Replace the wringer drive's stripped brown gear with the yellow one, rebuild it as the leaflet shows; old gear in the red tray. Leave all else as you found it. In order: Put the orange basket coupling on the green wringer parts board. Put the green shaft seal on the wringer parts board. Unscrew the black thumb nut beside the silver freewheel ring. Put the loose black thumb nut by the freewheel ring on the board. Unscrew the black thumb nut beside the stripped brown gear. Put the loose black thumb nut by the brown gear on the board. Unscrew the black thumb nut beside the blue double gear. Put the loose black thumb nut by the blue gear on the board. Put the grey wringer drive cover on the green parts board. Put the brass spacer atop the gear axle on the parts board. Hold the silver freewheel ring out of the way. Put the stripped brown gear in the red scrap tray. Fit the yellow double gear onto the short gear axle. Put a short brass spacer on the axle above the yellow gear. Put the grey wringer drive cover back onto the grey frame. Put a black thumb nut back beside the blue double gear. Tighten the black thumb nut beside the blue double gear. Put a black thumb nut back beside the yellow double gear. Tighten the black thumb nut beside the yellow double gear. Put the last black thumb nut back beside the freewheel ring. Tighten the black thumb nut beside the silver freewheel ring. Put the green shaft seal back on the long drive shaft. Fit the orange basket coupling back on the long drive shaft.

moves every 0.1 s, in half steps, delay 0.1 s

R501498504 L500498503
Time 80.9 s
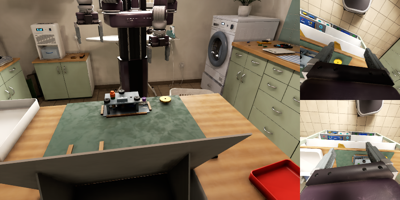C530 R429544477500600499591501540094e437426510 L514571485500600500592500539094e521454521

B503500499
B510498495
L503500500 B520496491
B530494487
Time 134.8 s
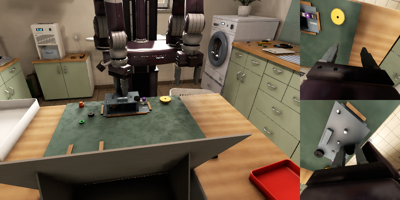C530 R472590428500600499431501573032e465466447 L541575419499600500599501515070e542462462

R500498503499612499500
R500498503500612500500
R500498503500610500500
R500500503501610499500
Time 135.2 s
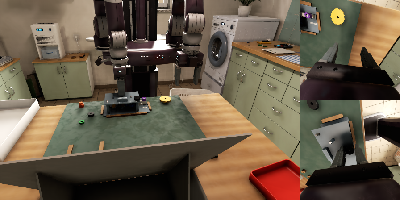C530 R472590428500600499507501600032e464466448 L541575420499600500599501515070e542462462

R500500503501610499500
R499498501500610500500
R499498501500610500500
R500498503500610500500
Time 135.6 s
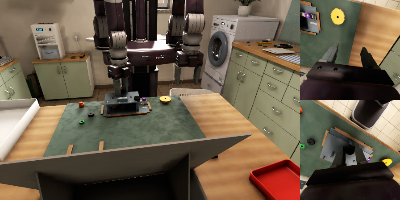C530 R472590428500600499571501570032e464466447 L541575419499600500599501515070e542462462

R500498503500612500500
R501498501499612499500
R501500501499610499500
R500500503500610500500
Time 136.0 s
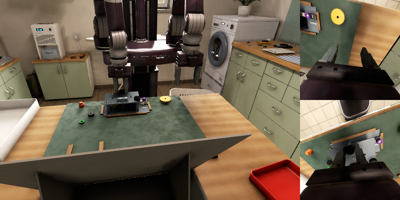C530 R472590428500600499600500494032e464466448 L541575420499600500599501515070e542462462

R500498503500610500500
R499498501500610500500
R499498501499610499500
R500498503499612499500
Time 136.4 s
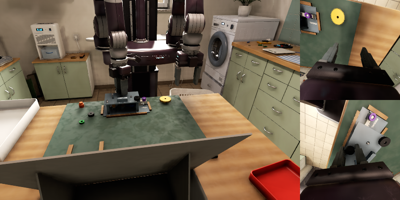C530 R472590428500600499564500423032e464466448 L541575420499600500599501515070e542462462

R500498503500612500500
R501498501500610500500
R501498501499610499500
R500498503499610499500
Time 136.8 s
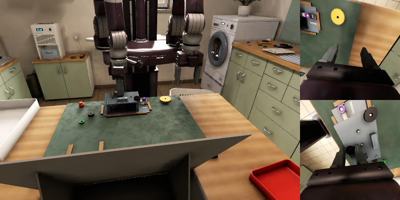C530 R472590428500600499476499403032e464466448 L541575419499600500599501515070e542462462

R499498501500610500500e498502507
R499500501500602500500
R500500503500564500500
R500498503
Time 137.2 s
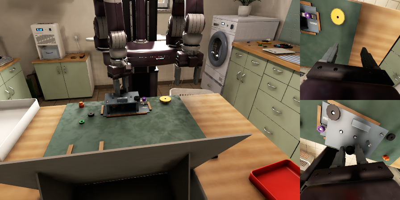C530 R472590428500600499420500440032e464467449 L541575420499600500599501515070e542462463

R500498503500504500500
hold
hold
R499498501500498500488
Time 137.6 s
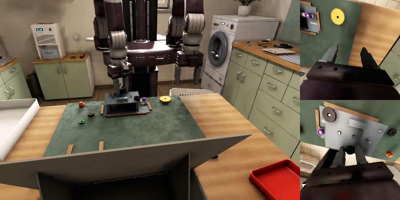C530 R472590428500600499419500442032e464467449 L541575419499600500599501515070e542462463

hold
hold
hold
R500498503499492501493
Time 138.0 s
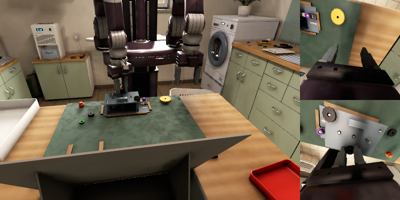C530 R472590428500600499419500441025e463467449 L541575420499600500599501515070e542462463

R500498503499454501504
R500498503500414500500
R500498503500394500500
R500498503499390501500
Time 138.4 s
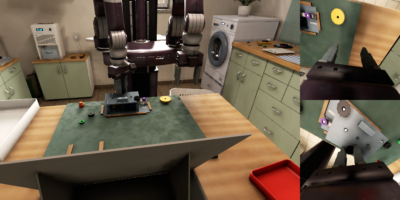C530 R472590428500600499451499413025e464467449 L541575419499600500599501515070e542462463

R500498503499390501500
R500498503500390500500
R500498503500388500500
R500498503500388500500
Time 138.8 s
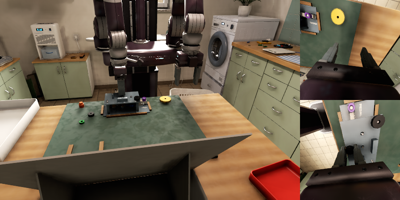C530 R472590428500600499531499405025e464466448 L541575419499600500599501515070e542462463

R500498503499390501500
R500498503499390501500
R500498503500390500500
R500498503501388501500
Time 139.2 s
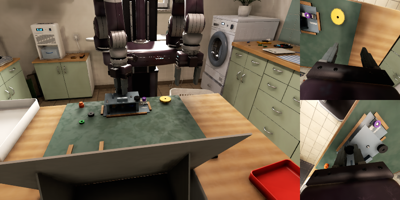C530 R472590428500600499595499468025e464466448 L541575420499600500599501515070e542462463

R500498503500390500500
R498498504500390500500
R498498504499388501500
R498498504499390501500
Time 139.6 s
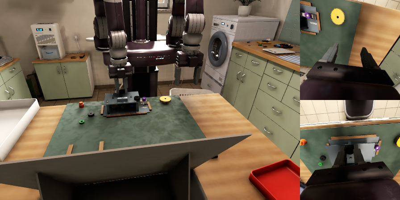C530 R472590428501600499592500539025e464466448 L542575419499600500599501515070e542462463

R500498503501390501500
R500498503501390501500
R498498504499388501500
R498498504499388501500
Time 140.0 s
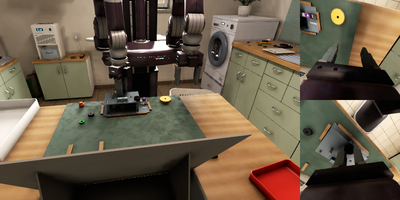C530 R472590428500600499523501597025e464466448 L541575419499600500599501515070e542462463

R499498501499390501500
R499498501500390500500
R499498501500390500500e503498495
R499498501499390501500
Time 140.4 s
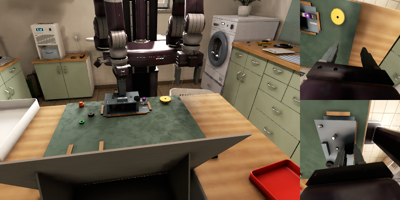C530 R472590428500600500453501588025e464466448 L542575420499600500599501515070e542462463

R499498501499390501500
R499498501500390500500
R499498501500390500500
R500498503500396500510
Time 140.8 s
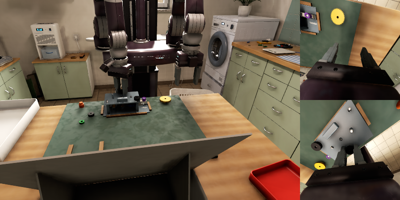C530 R472590428500600499403500526025e464466447 L541575420499600500599501515070e542462462

R500498503500434500507
R501498501500476500500
hold
R499500501500508500500
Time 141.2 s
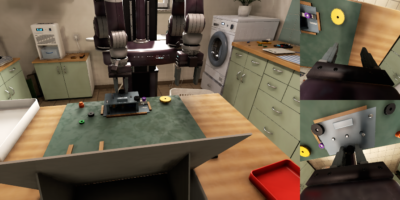C530 R472590428500600499401500486032e464466447 L541575420499600500599501515070e542462462

R499500501499548499500
R499498501499588499500
R500498503500608500500
R500498503500612500500
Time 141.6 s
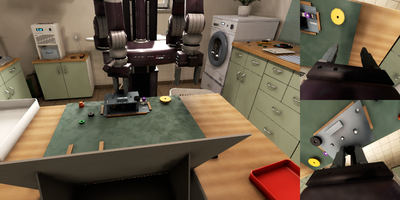C530 R472590428500600499404501529032e464466447 L541575420499600500599501515070e542462462

R500498503500612500500
R500498503500610500500
R500500503500610500500
R500500503500610500500
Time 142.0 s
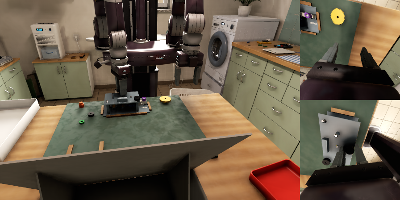C530 R472590428500600499467501594032e464466447 L541575420499600500599501515070e542462462

R499498501500610500500
R499498501500610500500
R500498503500610500500
R501498501499612499500
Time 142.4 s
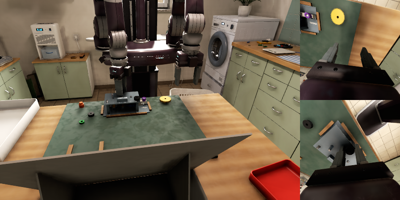C530 R471590428500600499537501593032e464466447 L541575420499600500599501515070e542462462

R501498501499612499500
R500498503500610500500
R500498503500610500500
R500500503499610499500
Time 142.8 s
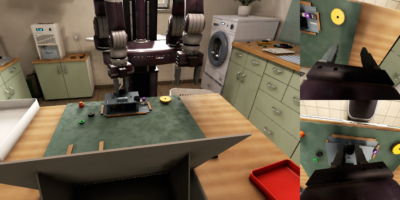C530 R472590428500600499594501535032e464466448 L541575420499600500599501515070e542462462

R500500503500610497500
R499498501501610499500
R499498501500610500500
R500498503500610500500
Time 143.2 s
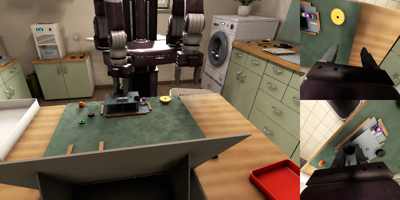C530 R472590428500600499589500455032e464466448 L541575420499600500599501515070e542462462

R500498503500612500500
R501498501499610499500
R501500501499610499500
R500498503500610500500
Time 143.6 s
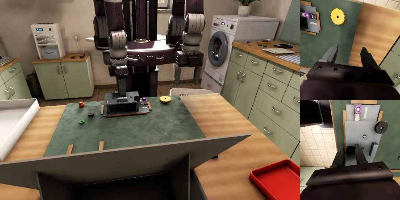C530 R472590428500600499517499401032e464466448 L541575420499600500599501515070e542462462

R499498501500610500500
R500498503500612500500
R500500503500610500500
R500498503500602500500
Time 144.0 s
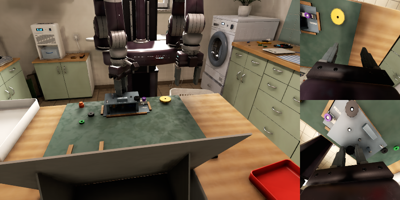C530 R472590428500600499439500421032e464466448 L541575420499600500599501515070e542462462

R499498501499566501500
hold
hold
hold
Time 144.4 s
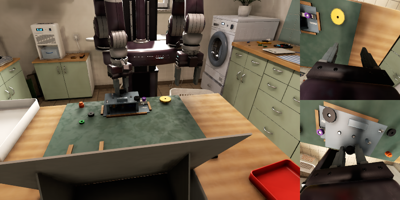C530 R472590428500600499419499442032e464466448 L541575420499600500599501515070e542462462

R500498503499500499488
hold
R500498503500500500500
hold
R500498503500474500493
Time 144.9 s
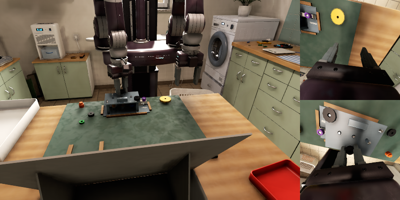C530 R472590428500600499419499442024e464466448 L541575419499600500599501515070e542462462

R500498503500430500504
R500498503500400500500
R500498503500392500500
R500498503501390501500
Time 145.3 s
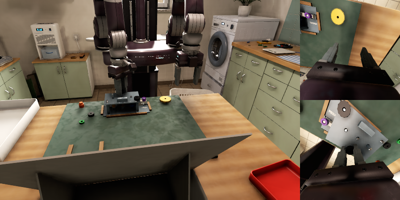C530 R472590428500600499461499408024e464466448 L541575420499600500599501515070e542462462

R500498503501390501500
R500498503500388500500
R500498503500388500500
R500498503500390500500
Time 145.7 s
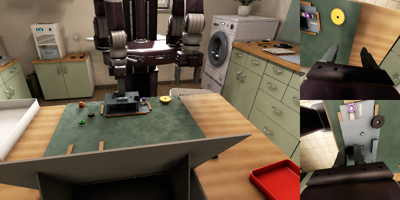C530 R472590428500600499531499405024e464466448 L541575420499600500599501515070e542462463

R500498503500390500500
R500498503499390501500
R500498503499388501500
R500498503500388500500
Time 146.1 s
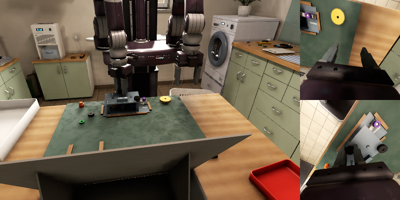C530 R472590428500600499591499458024e464466448 L541575420499600500599501515070e542462463

R500498503501390501500
R500498503499390501500
R500498503500390500500
R500498503500388503500
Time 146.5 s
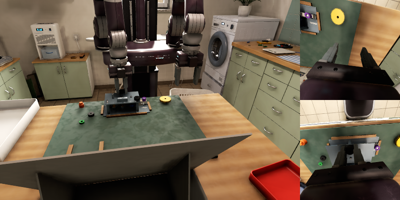C530 R472590428501600499592500539024e464466448 L541575419499600500599501515070e542462463

R500498503500388503500
R500498503500390500500
R500498503500390500500
R500498503499388501500
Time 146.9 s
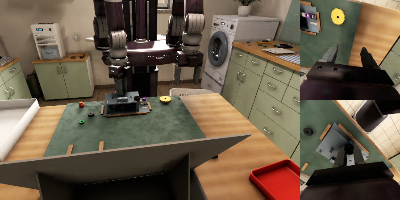C530 R472590428501600499534501594024e464466447 L541575419499600500599501515070e542462463

R500498503499388501500
R500498503499390501500
R500498503500390500500
R500498503500390500500
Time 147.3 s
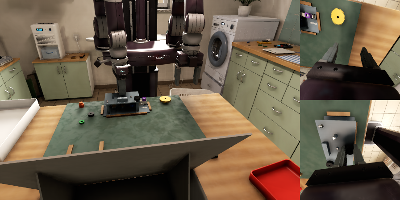C530 R472590428500600499453501588024e464466447 L541575419499600500599501515070e542462463

R500498503499390501500
R500498503499390501500
R500498503500390500500
R500498503500414500510
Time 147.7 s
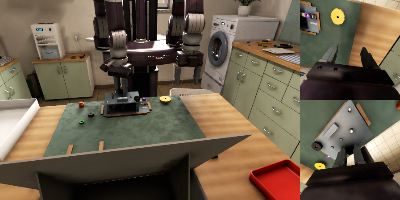C530 R472590428500600499403500525024e464466447 L541575420499600500599501515070e542462463

R500498503500458500508
hold
R499500501500500500500
R499500501500524500500
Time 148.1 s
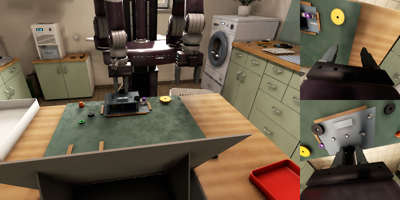C530 R472590428500600499401500486032e464466447 L541575420499600500599501515070e542462463

R500498500500566500500
R501498501500594500500
R500498503500602500500
R500498503500604500500
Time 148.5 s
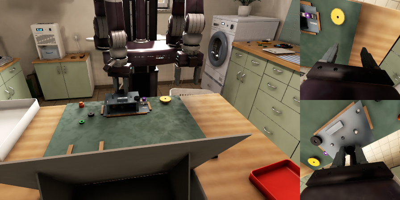C530 R472590428500600499404500527032e464466447 L541575419499600500599501515070e542462462

R499498501500606500500
R499500501500606500500
R500500503500604500500
R500498503500604500500
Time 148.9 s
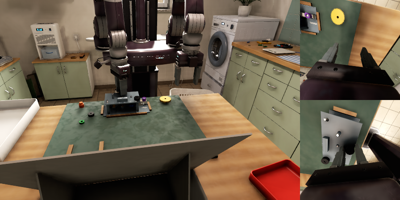C530 R472590428500600499451501587032e464466447 L541575420499600500599501515070e542462462

R500498503500604500500
R500498503500604500500
R500500503500604500500
R500500503500604500500
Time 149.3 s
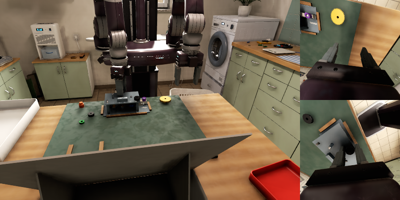C530 R472590428500600499526501596032e464466447 L541575420499600500599501515070e542462462

R500498503500604500500e497502505
R499498501500604500500
R499498501500604500500
R501498501499582499500
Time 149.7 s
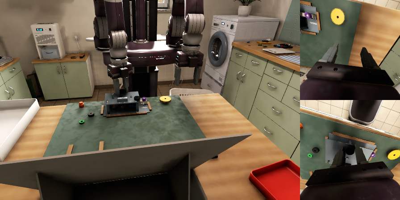C530 R472590428500600499587500550032e464466448 L541575420499600500599501515070e542463463

R501498501499540499500
hold
hold
R500500503500500500487
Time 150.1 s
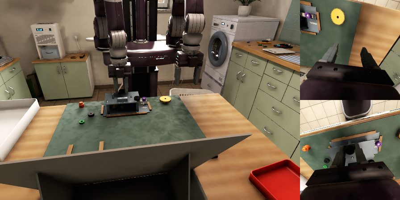C530 R472590428500600499599500515032e464466448 L541575419499600500599501515070e542462463

hold
hold
hold
R500498503500476500493
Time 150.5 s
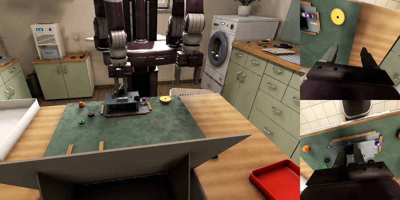C530 R472590428500600499599500515024e464466448 L541575420499600500599501515070e542463463

R500498503500434500504
R500498503499406501500
R500498503499398501500
R500498503501396501500
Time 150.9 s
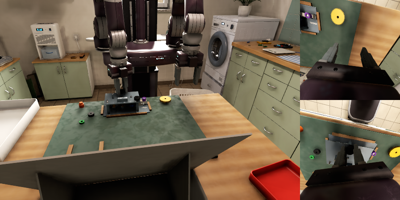C530 R472590428501600499579500561024e464466448 L541575419499600500599501515070e542462463

R500498503500394503500
R500498503499394501500
R500498503500396500500
R500498503500396500500
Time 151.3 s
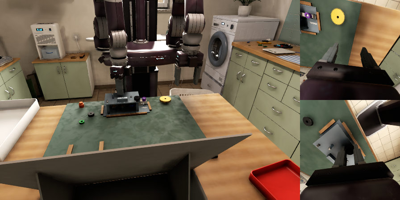C530 R472590428500600499503501600024e464466447 L541575419499600500599501515070e542462463

R500498503500396500500
R500498503500396500500
R500498503500396500500
R500498503500396500500
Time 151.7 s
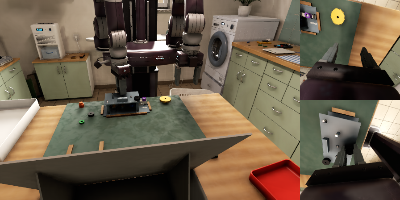C530 R472590428500600499439501579024e464466447 L541575420499600500599501515070e542462463

R500498503500396500500
R500498503500396500500
R500498503500396500500
R500496503500418500500
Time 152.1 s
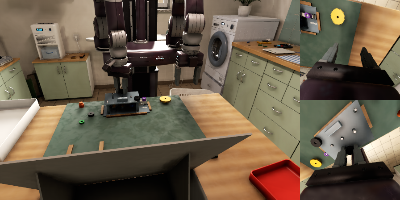C530 R472590428500600499400500504024e464466447 L541575419499600500599501515070e542462463

R500494503500460500500
R500492503
hold
hold
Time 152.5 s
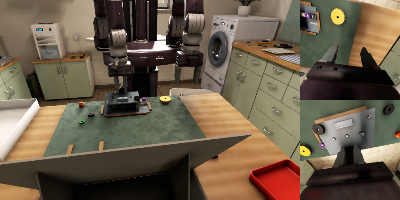C530 R472589428500600499401500486024e464465448 L541575420499600500599501515070e542462463

hold
R499486501500544500490
R496474501500590500500
R487474501500606500500
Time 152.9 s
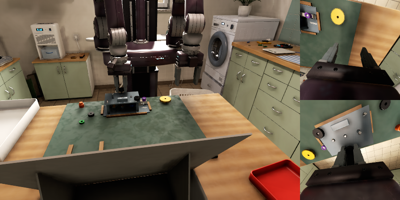C530 R471586428500600499402500518024e463463450 L542575419499600500599501515070e542462463

R477480499500604500500
R459490493500606500500
R443498490500608500500
R434502489500610500500
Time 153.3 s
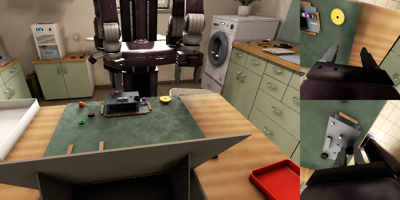C530 R463584427501600499445501583024e457461451 L542575420499600500599501515070e542463463

R434502489500610503500
R435504491500610503500
R435508491501610501500
R441518491500610500500
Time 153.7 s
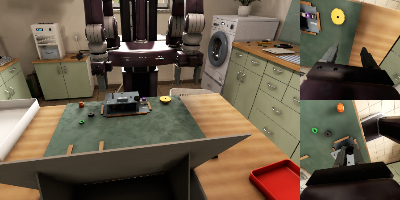C530 R451585424501600499514501599024e451462450 L541575420499600500599501515070e542462463

R448530490500608503500
R456542493500600503500
R466552495500586500500
R480562499499552501500
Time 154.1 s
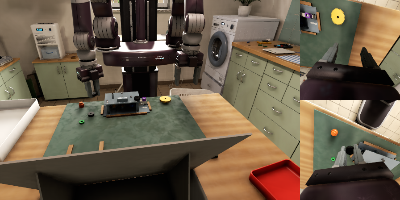C530 R440592422501600499579500561024e444467443 L541575420499600500599501515070e542462463

R491566502
R499548501499502501500
R501526501
R503512503e500514500 Le500498500
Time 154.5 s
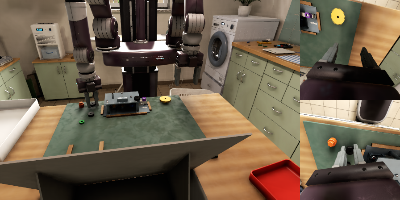C530 R438604422500600499588501548024e440478433 L541575419499600500599501515070e542462463

R501508501e501512501
Re500506503
hold
hold
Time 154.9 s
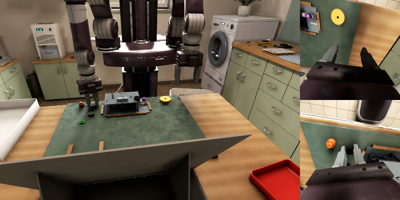C530 R439605422500600499588501548024e441479433 L541575420499600500599501515070e542463463

hold
R500500503500500500510
hold
hold
